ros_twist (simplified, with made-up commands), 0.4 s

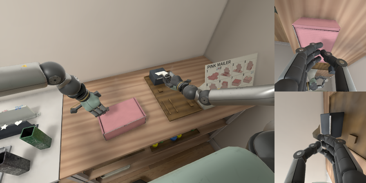R 651 -431 1013, 94 0 -34, -34 0 -94, 0, tips 0 -6 144, 23 2 145, 0 7 147, -23 -1 145. L 528 17 1024, 4 -34 -94, 99 11 0, 0, tips 0 9 145, 23 -2 146, 0 -6 147, -23 -2 146. Base. Head -20 48. Camera 129 -29 1572, 63 -23 -75, -34 -94 0

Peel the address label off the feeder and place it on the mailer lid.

right_twist: {linear: {x: -0.010, y: 0.115, z: 0.016}, angular: {x: -0.02, y: 0.08, z: 0.04}}
right_gripper: {position: 0.000}
right_thumb: {thumb_x: 0.000, thumb_y: 0.000, thumb_z: 0.000}
right_index: {index_x: 0.000, index_y: 0.000, index_z: 0.000}
right_middle: {middle_x: 0.000, middle_y: 0.000, middle_z: 0.000}
right_ring: {ring_x: 0.000, ring_y: 0.000, ring_z: 0.000}
left_twist: {linear: {x: 0.000, y: 0.000, z: 0.000}, angular: {x: 0.00, y: 0.00, z: 0.00}}
left_gripper: {position: 0.000}
left_thumb: {thumb_x: 0.000, thumb_y: 0.000, thumb_z: 0.000}
left_index: {index_x: 0.000, index_y: 0.000, index_z: 0.000}
left_middle: {middle_x: 0.000, middle_y: 0.000, middle_z: 0.000}
left_ring: {ring_x: 0.000, ring_y: 0.000, ring_z: 0.000}
cmd_vel: {linear: {x: 0.000, y: 0.000}, angular: {z: 0.000}}
head: {pan: 0.00, tilt: 0.00}
